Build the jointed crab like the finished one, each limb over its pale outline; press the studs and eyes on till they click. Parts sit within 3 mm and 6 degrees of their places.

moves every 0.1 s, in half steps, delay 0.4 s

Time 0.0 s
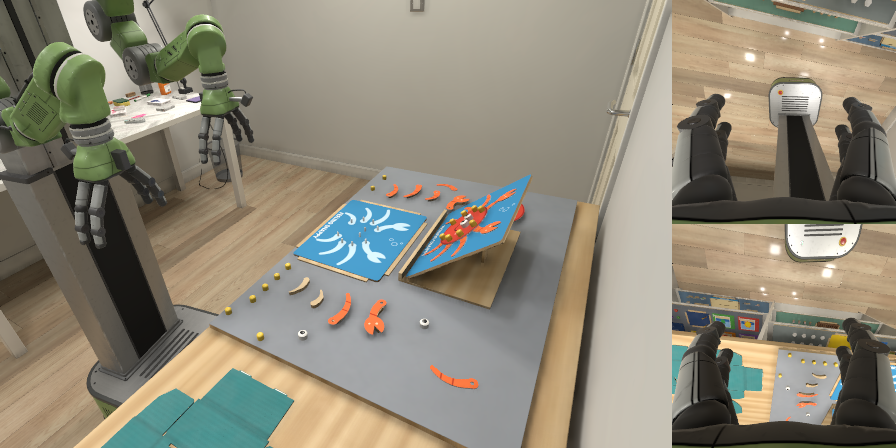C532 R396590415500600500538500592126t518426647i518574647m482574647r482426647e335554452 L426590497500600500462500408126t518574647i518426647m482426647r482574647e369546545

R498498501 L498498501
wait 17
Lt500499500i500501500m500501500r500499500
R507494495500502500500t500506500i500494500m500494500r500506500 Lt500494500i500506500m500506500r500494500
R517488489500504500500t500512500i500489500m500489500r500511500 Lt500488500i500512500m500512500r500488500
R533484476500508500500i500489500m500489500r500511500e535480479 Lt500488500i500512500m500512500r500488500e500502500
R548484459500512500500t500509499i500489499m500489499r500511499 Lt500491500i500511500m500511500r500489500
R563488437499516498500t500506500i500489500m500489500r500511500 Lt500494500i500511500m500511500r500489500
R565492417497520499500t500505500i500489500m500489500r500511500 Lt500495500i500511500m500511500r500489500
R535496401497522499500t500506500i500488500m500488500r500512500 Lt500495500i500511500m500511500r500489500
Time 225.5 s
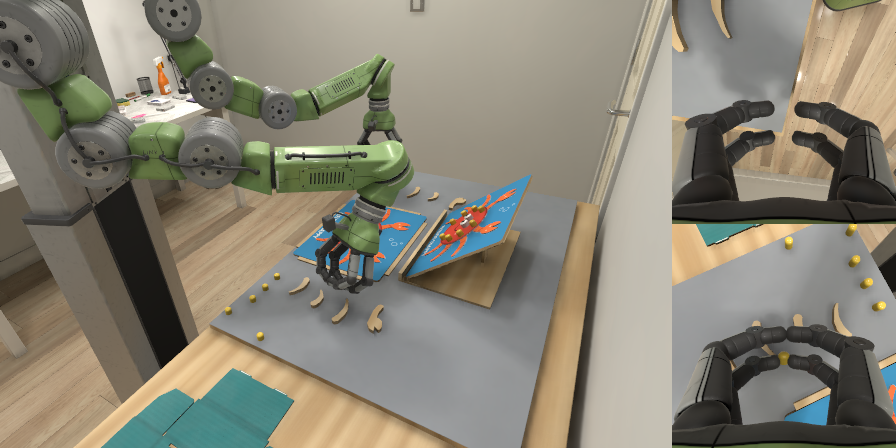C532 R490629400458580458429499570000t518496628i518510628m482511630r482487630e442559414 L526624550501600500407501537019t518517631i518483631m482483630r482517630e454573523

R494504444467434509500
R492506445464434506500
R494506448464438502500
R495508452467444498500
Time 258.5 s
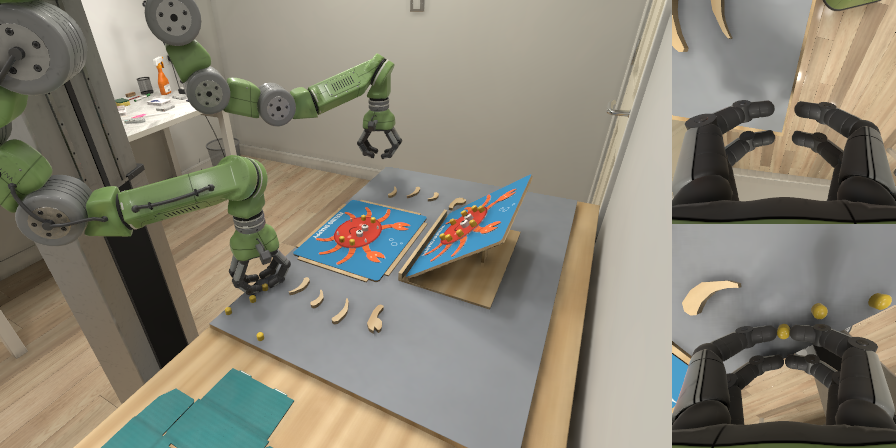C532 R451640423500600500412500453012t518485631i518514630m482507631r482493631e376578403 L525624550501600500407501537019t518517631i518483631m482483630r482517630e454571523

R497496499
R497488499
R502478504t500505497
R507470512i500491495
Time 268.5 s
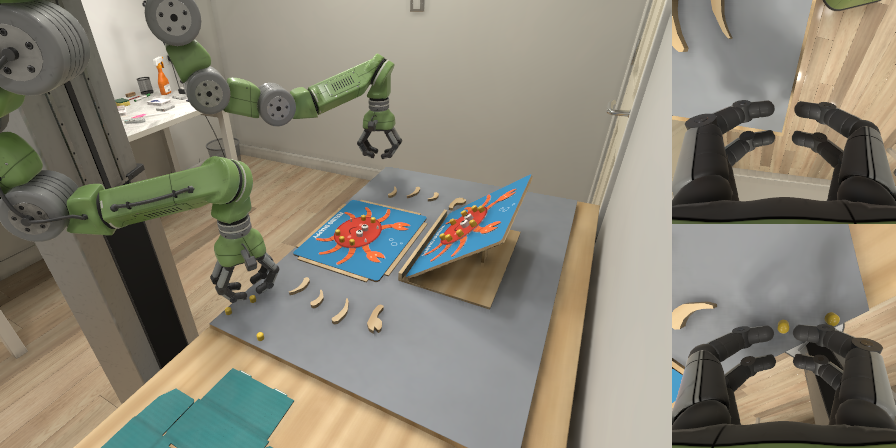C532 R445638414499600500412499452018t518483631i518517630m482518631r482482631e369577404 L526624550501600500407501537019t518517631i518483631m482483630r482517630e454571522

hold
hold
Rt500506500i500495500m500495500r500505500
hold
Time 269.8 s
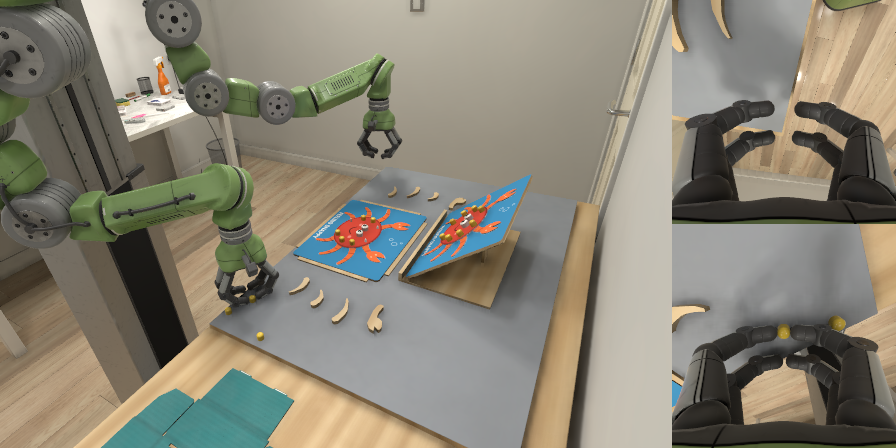C532 R445640414500600500412500452013t518486631i518515631m482507631r482493631e369579404 L525624550501600500407501537019t518517631i518483631m482483630r482517630e454570522

Rt500502499i500497498m500496498r500504498
Rt500505497i500493496m500493495r500507495
Rt500506497i500491495m500491495r500509495
R499494498i500492496
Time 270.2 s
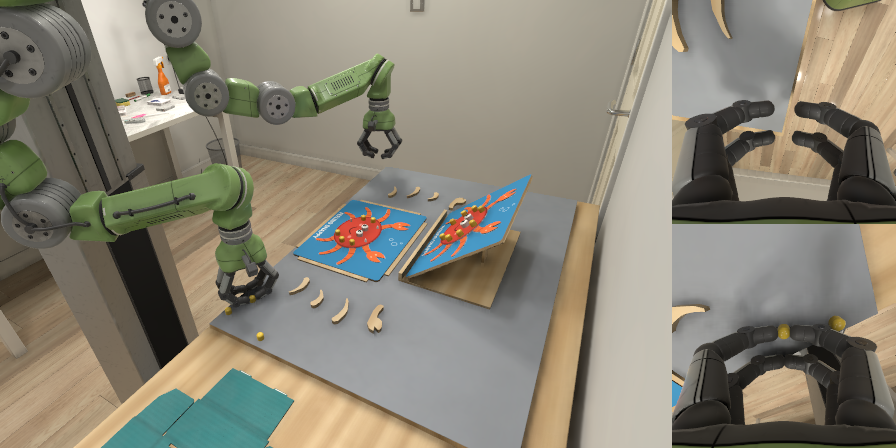C532 R445640414500600500412500452010t518487631i518514631m482507631r482493631e369579404 L525624550501600500407501537019t518517631i518483631m482483630r482517630e454570522

R499488498i500492496
R502478504m500491495
R507470512499498498500
R517470525500496500500
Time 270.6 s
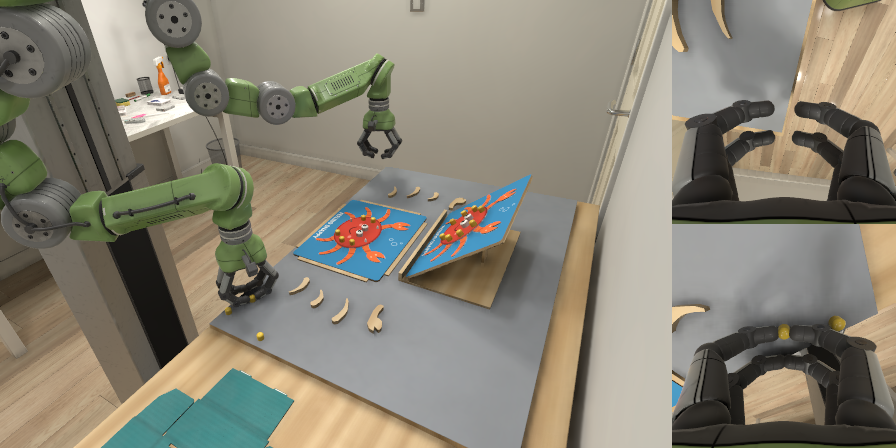C532 R445640414500600500412500452008t518488630i518513630m482506630r482494630e369579404 L525624550501600500407501537019t518517631i518483631m482483630r482517630e454570522

R530474542500494500500
R547482561500492500500
R561490581500488500500
R570496592502488499500
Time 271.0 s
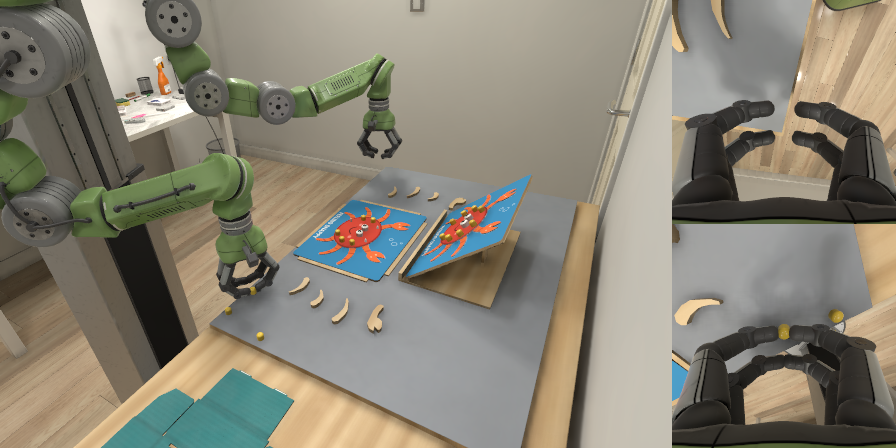C532 R448634417500600500413500451008t518488630i518513630m482506630r482494630e372578404 L525624550501600500407501537019t518517631i518483631m482483630r482517630e454570522

R572500596502488499500
R570500597502488499500
R569498595502486499500
R571498594502486499500
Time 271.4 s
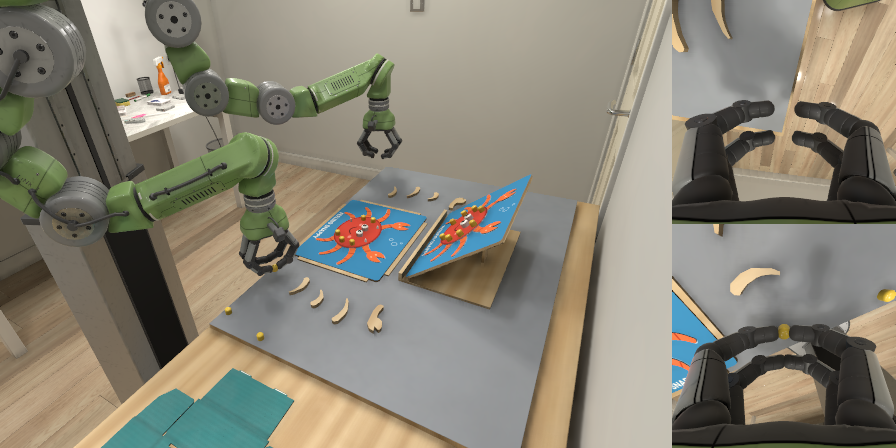C532 R460632433500600499417499444008t518488630i518512630m482506630r482494630e389580406 L526624550501600500407501537019t518517631i518483631m482483630r482517630e454570522

R570498592502488499500
R571498594503488497500
R573500593503488497500
R565500586503488497500
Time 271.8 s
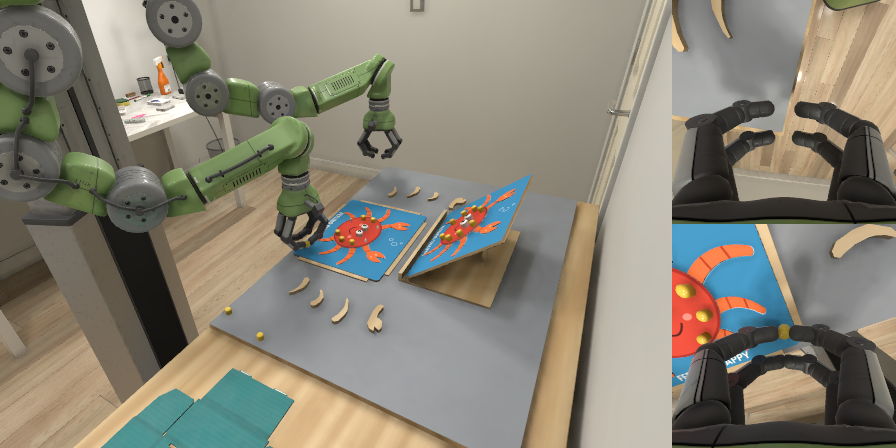C532 R477632456499600499424498436008t518488630i518512630m482506630r482494630e409579417 L525624550501600500407501537019t518517631i518483631m482483630r482517630e454570522

R554502569504490498500
R538504549502494499500
R523504530501496497500
R512506514
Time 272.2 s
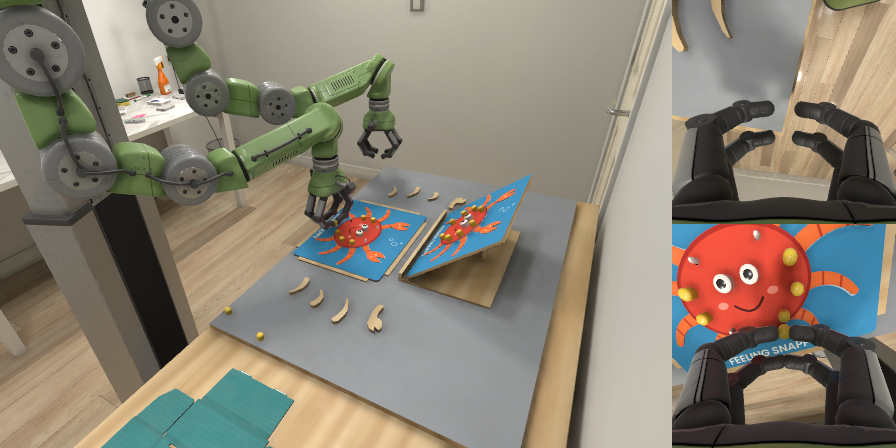C532 R491632474499600499429499430008t518488630i518512630m482506630r482494630e427574431 L526624550501600500407501537019t518517631i518483631m482483630r482517630e453570522

R503506503
R499504498
R499502498
R499502498
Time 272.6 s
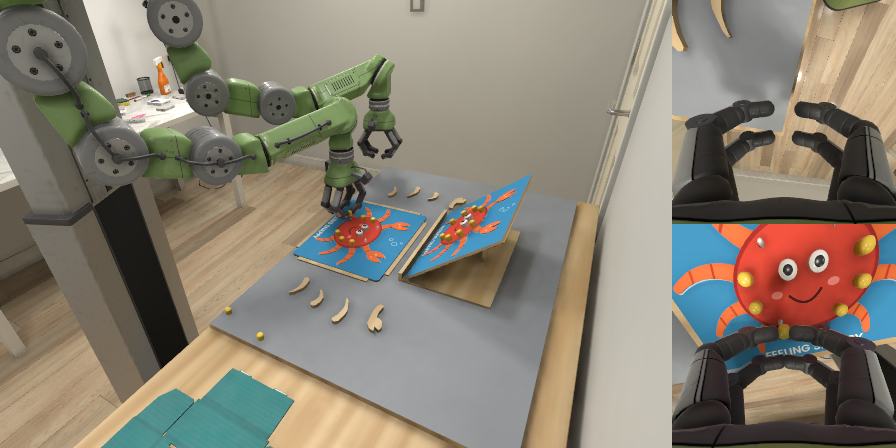C532 R497634482500600499431499427008t518488630i518512630m482506630r482494630e434571437 L526624550501600500407501537019t518517631i518483631m482483630r482517630e453570522

hold
hold
hold
hold
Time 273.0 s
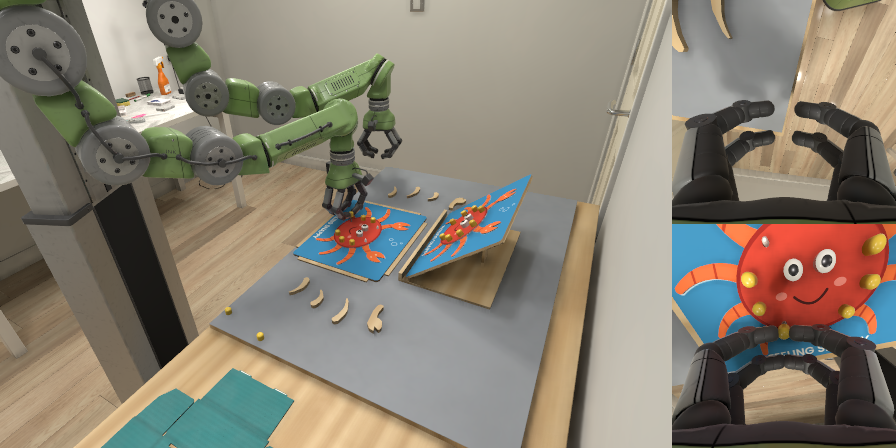C532 R497635482500600499431500427008t518488630i518512630m482506630r482494630e434571437 L525624550501600500407501537019t518517631i518483631m482483630r482517630e453570522

R497500497
R497504497502500499500
R497506497
R497508497
R499506498
R499504498
